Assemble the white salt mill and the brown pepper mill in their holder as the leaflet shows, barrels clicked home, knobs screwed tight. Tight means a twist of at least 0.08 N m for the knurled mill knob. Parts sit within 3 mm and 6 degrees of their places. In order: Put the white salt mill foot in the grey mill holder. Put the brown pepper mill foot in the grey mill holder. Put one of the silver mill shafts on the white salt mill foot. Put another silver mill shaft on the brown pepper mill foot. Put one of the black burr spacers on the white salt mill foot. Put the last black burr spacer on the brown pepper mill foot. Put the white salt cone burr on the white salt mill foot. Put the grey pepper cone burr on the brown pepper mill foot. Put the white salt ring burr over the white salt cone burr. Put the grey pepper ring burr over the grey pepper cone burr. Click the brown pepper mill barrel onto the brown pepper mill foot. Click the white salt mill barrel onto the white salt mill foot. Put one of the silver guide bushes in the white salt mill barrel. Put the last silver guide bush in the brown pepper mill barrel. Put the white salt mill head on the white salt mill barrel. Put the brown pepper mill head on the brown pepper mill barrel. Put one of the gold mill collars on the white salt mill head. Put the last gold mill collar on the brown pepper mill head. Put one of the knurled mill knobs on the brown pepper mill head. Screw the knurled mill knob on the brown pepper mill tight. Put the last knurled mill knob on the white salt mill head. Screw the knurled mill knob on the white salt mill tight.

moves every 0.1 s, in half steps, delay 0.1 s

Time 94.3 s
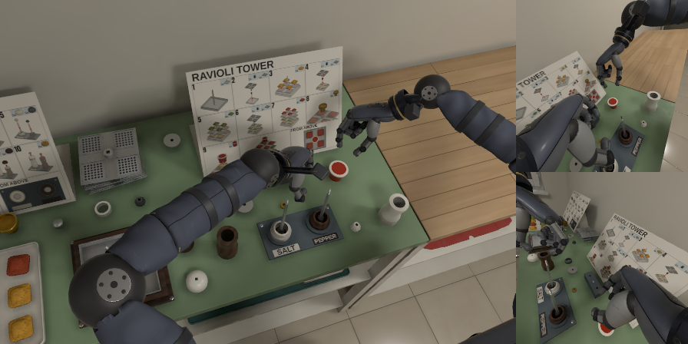C559 R568704393478589461413500550016t515525624i515569626m506543574r490540566l479539559e656665346 L542696362540591488472500404025t516481606i516426607m506456574r490460566l478461560e461638287

R502500499500500500500 L608496502503500503500i500499500m500500501r500500501e583462541
R502500499 L607500500m500500501l500500501e589468539
R500500500 L607500500501500502500t500501500e593472535
L605504502503500503500e595478531
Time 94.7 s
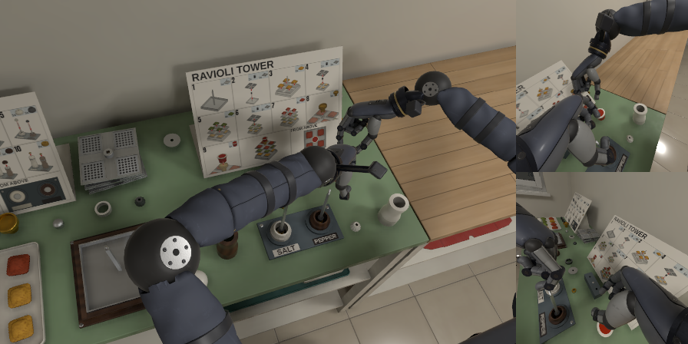C559 R568703394478589460413500549016t515525624i515569626m506543574r490540566l479539559e656665346 L565694363538592489472500404023t516480606i516426607m506457574r490460566l479461560e479630296

L599524501501500504500e594494532
L587546501501500504500e576524536
L552572501e540558539
L517594502501500502500e502582537
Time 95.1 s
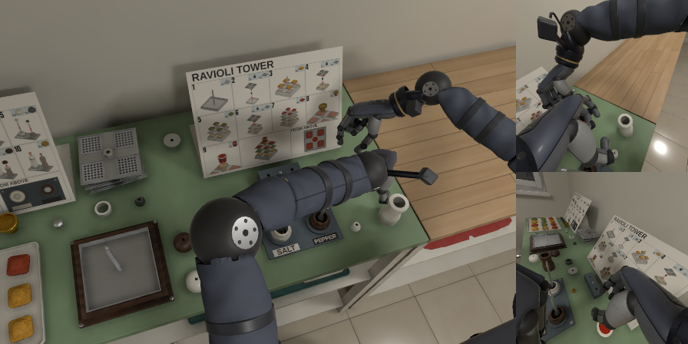C559 R568703394478589461413500549016t515525624i515569626m506543574r490540566l479539559e656665346 L586699363535593489471500404024t516480606i516426607m506457574r490460566l479461560e498630303

L490602500501500502500e480598532
L479602499503500503500e469614525
L477600498e466614515
L480596498501500502500e478596508
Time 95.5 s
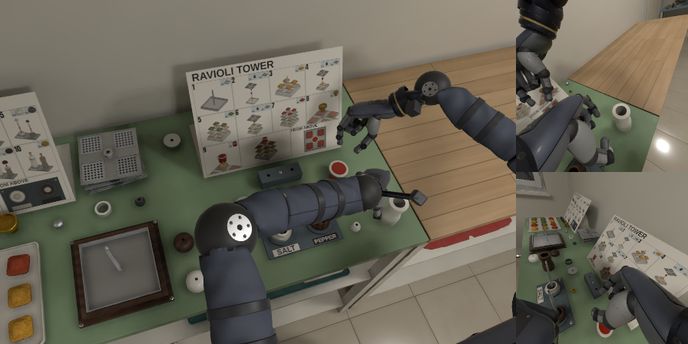C559 R568703394478589461413500549016t515525624i515569626m506543574r490540566l479539559e656665346 L587721363533594490471500404024t516480606i516426607m506457574r490460566l479461560e495650310

L482584500501498502500e490566503
L484570500501500502500e496544501
L486554499501500502500
L489540499
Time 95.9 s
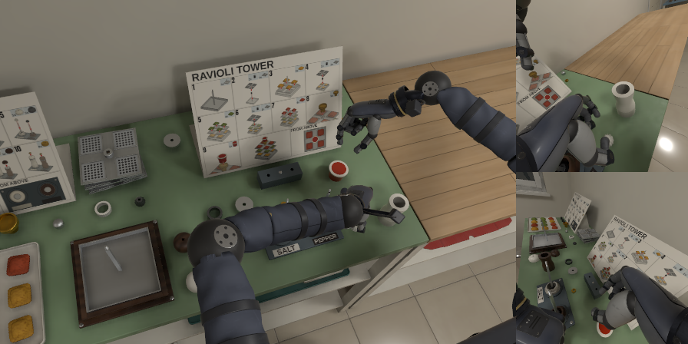C559 R568703394478589461413500549016t515525624i515569626m506543574r490540566l479539559e656665346 L583739363532594490471500404024t516480606i516426607m506457574r490460566l479461560e492666311

L494520499
hold
L500500500
hold
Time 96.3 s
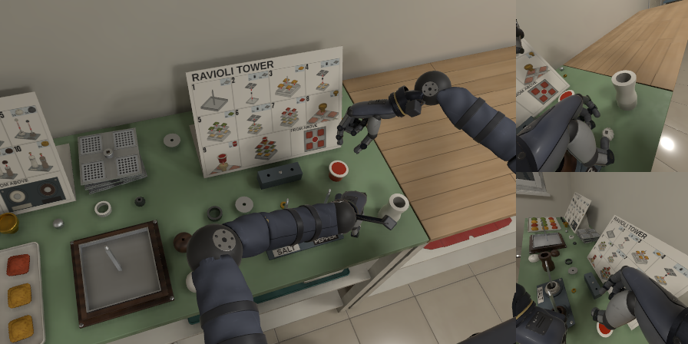C559 R568703394478589461413500549016t515525624i515569626m506543574r490540566l479539559e656665346 L581745363531594491471500404024t516480606i516426607m506457574r490460566l479461560e491670311

L500502500
L500516500
L499532498
L499538498
L500534500e499544496
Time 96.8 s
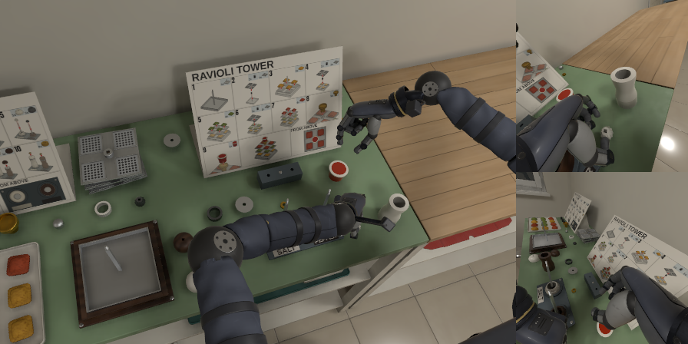C559 R568703394478589461413500549016t515525624i515569626m506543574r490540566l479539559e656665346 L581748363531594491471500404024t516480606i516426607m506457574r490460566l479461560e492673311

L500528500e499540496
L499520498e500524497
L500510500
hold
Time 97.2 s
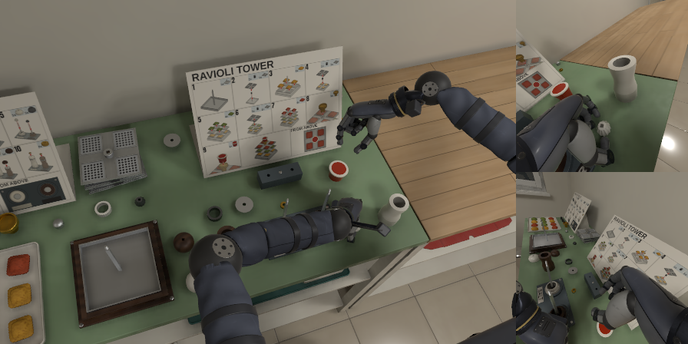C559 R568703394478589461413500549016t515525624i515569626m506543574r490540566l479539559e656665346 L581755363531594491471500404024t516480606i516426607m506457574r490460566l479461560e492680310

hold
hold
Lt501496500i501505500
hold
Li500505500
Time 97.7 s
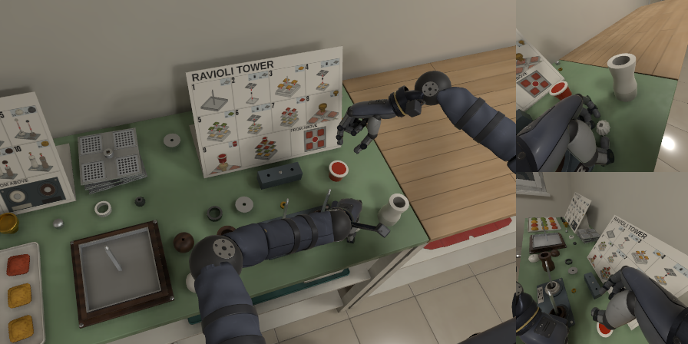C559 R568703394478589461413500549016t515525624i515569626m506543574r490540566l479539559e656665346 L581755363531595491471500404021t517479606i517428607m506457574r490460566l479461560e492680310

Lt500498500i500504500
Lt500498500i500504500
Lt500497500i500504500
Lt500497500i500504500
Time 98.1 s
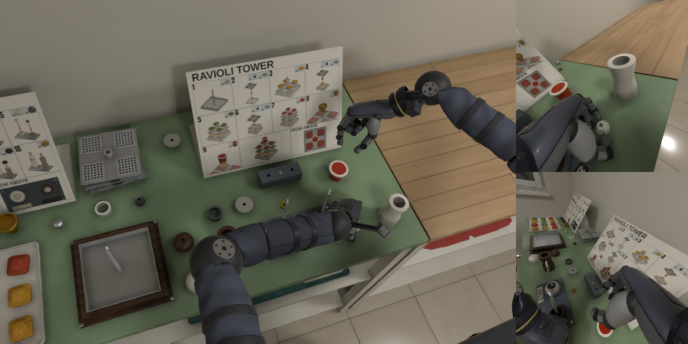C559 R568703394478589461413500549016t515525624i515569626m506543574r490540566l479539559e656665346 L581755363531595491471500404015t517475606i517433607m506457574r490460566l479461560e492680310

Li500505500
Lt500500499i500501499
Lt500497498i500503498m500500497r500500497l500500498
L499492498t500497499l501500497
L499478498t501496499i501504499m500500497r500500497
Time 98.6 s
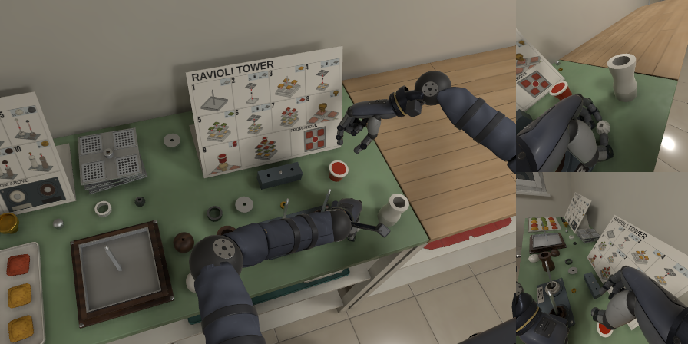C559 R568703394478589461413500549016t515525624i515569626m506543574r490540566l479539559e656665346 L581755363531595491471500404013t517474606i518435607m506457573r490460565l479461559e492680310

L501462502m500500497r500500497l501499497
L506448501500502500500m500500497r500500497
L513432500498506501500t500498499m500500497r500500497l500500498
L517420499498508501500t499498499m500500497r500500497l500500498e508438506
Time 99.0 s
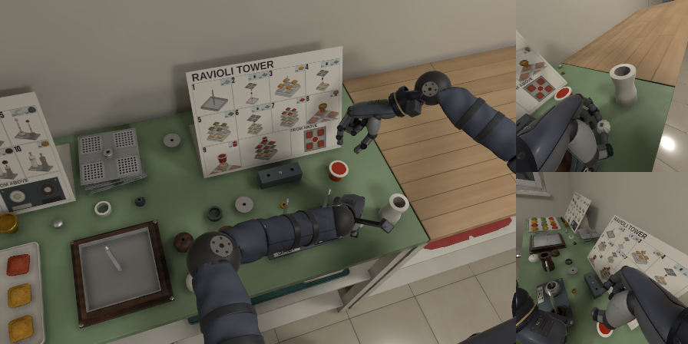C559 R568703394478589461413500549016t515525624i515569626m506543574r490540566l479539559e656665346 L582748363531594491471500404012t518473606i518435608m506456569r490460561l479460555e491676311

L523408499500510500500e511434504
L526398500500510500500m500499498r500499498l500499498e506450501
L524394501500512500500e502470499
L520392502500514500500
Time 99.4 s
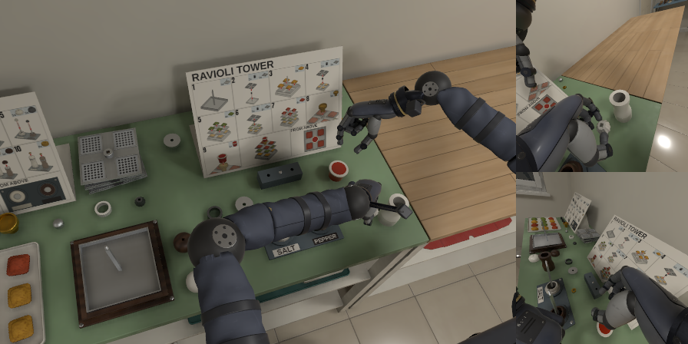C559 R568703394478589461413500549016t515525624i515569626m506543574r490540566l479539559e656665346 L586728363530595488465500406012t517473607i518435608m506456566r490460558l479460553e492663311

L497398500500514500500m500500499r499498499l500499500
L463410499500516500500
L428434500500516500500
L403466499499514498500
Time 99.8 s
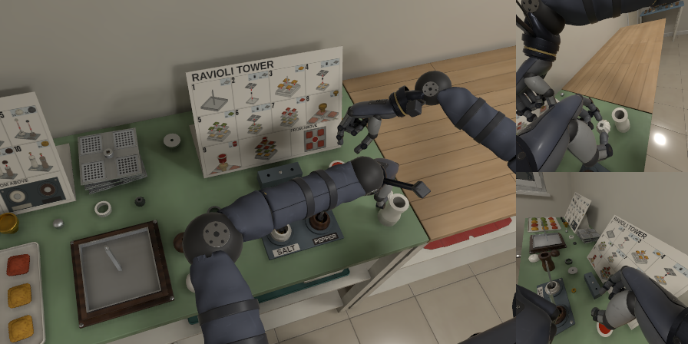C559 R568703394477589461413500549016t515525624i515569626m506543574r490540566l479539559e656665346 L585706363528595486455500411012t517473607i518435608m506456565r490458557l478459552e489657310

L391488499499512498500e420514465
L389498501500512500500e425516463
L391502499498514501500e431520461
L392506498498514501500
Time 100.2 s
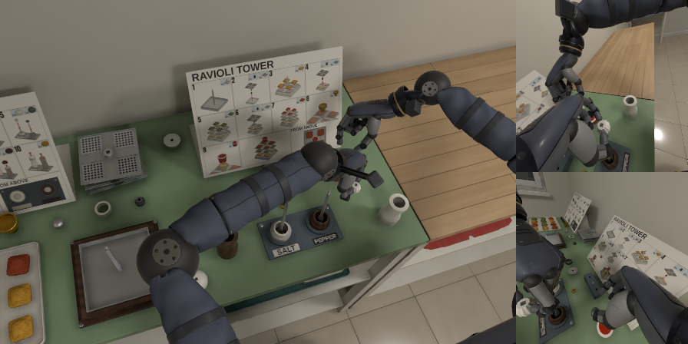C559 R567703394478589461413500549016t515525624i515569626m506543574r490540566l479539559e656665346 L563702363527595483446501416012t517473607i518435608m506456565r490457557l478458552e473659302

L395510498500512500500
L401514499500510500500
L413518499498508501500
L429518499498508501500
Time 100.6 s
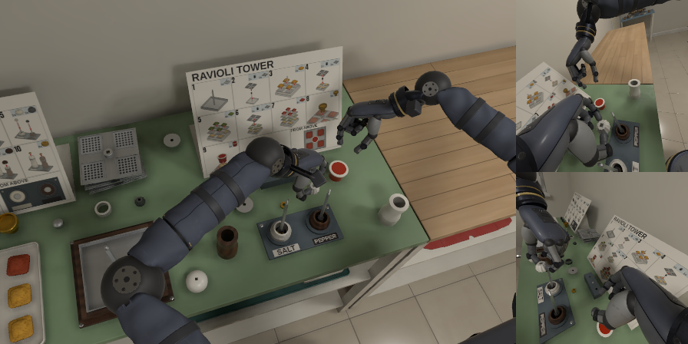C559 R568703394478589461413500549016t515525624i515569626m506543574r490540566l479539559e656665346 L540704362526595481439500421012t517473607i518435608m506456565r490457557l478458552e460665294

L448516499500506500500
L460514499500504500500e486508486
L473510499e491498492
Le499498498
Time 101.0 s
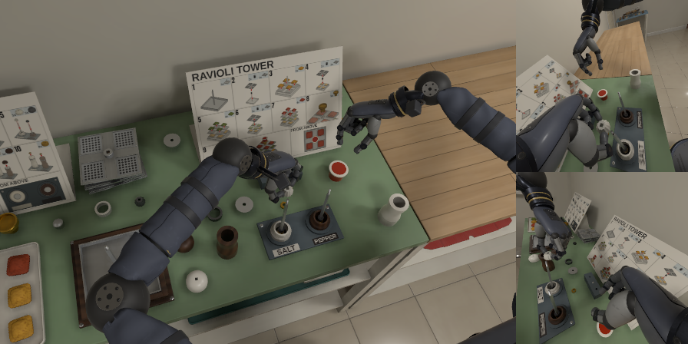C559 R568703394478589461413500549016t515525624i515569626m506543574r490540566l479539559e656665346 L528707362525595479436500424012t517473607i518435608m506456565r490457557l478458552e455669289

hold
L501498502
hold
L505502496498502501500
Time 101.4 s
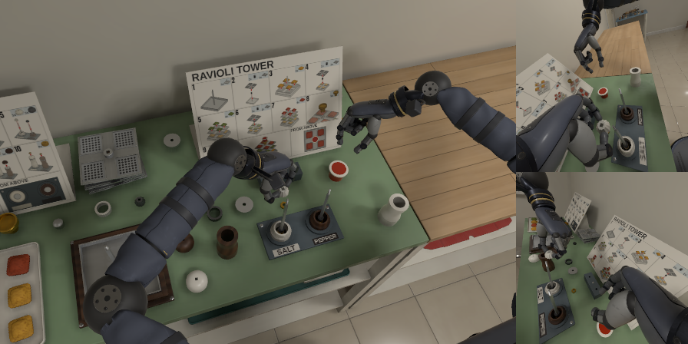C559 R568703394478589461413500549016t515525624i515569626m506543574r490540566l479539559e656665346 L526708362524595479435500424012t517473607i518435608m506456565r490457557l478458552e455669288

L512504490494502502500
L517506486493500504500
L517506486494500502500
L511504491
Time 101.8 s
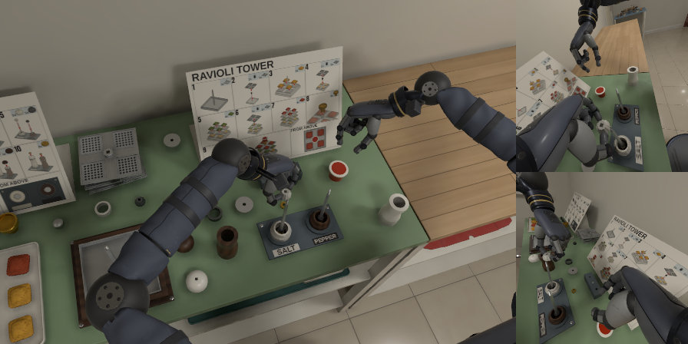C559 R568703394478589461413500549016t515525624i515569626m506543574r490540566l479539559e656665346 L528709360523594476435496424012t517473607i518435608m506456565r490457557l478458552e456668289

L505506496498500501500
L500510497
L499512498
L500508500
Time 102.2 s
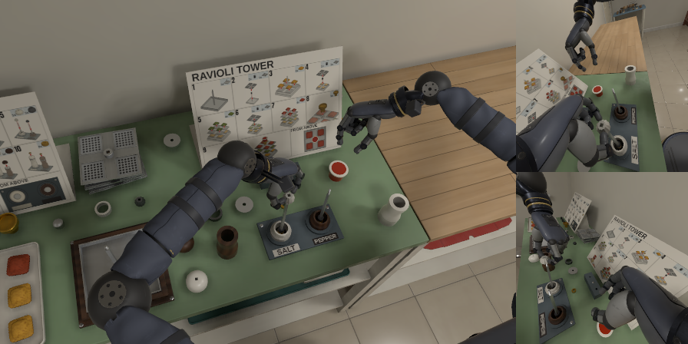C559 R568703394478589461413500549016t515525624i515569626m506543574r490540566l479539559e656665346 L530710359522594474435495424012t517473607i518435608m506456565r490457557l478458552e456669290

L500504500
hold
hold
hold
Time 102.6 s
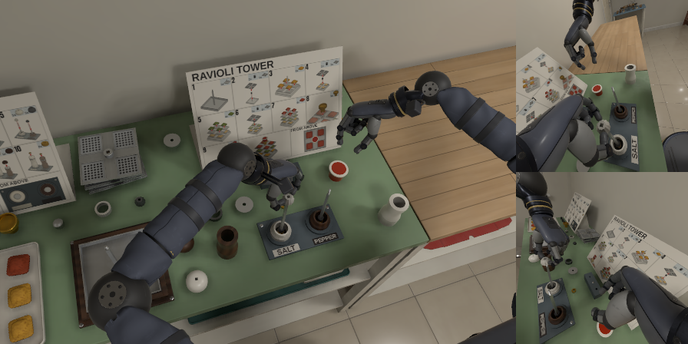C559 R568703394478589461413500549016t515525624i515569626m506543574r490540566l479539559e656665346 L530712359522594474435495424012t517473607i518435608m506456565r490457557l478458552e456669290

L502504493503500500500
L501510486506500501500
L502514483506500501500
L501514486504500502500
